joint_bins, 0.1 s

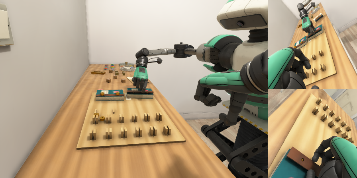R joints 96 76 -84 109 118 -63 -61, 480 -235 39, 7 2 -100, 9 100 3, 9, tips 18 30 106, 18 64 108, 6 45 64, -10 42 57, -22 41 52. L joints 93 97 -67 124 139 -66 -56, 393 239 159, 5 -25 -97, -20 94 -26, 23, tips 17 -20 106, 17 -73 107, 6 -43 74, -10 -40 66, -21 -39 59. Torso joints 148. Base. Camera 626 559 330, -12 -94 -32, -99 11 3

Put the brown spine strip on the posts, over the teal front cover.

128 128 128 128 128 128 128 0 128 128 128 128 128 128 128 128 128 128 128 128 128 128 128 128 128 128 128 128 128 128 63 128 128 128 128 128 128 128 128 128 128 128 128 128 128 128 128 128 128 128
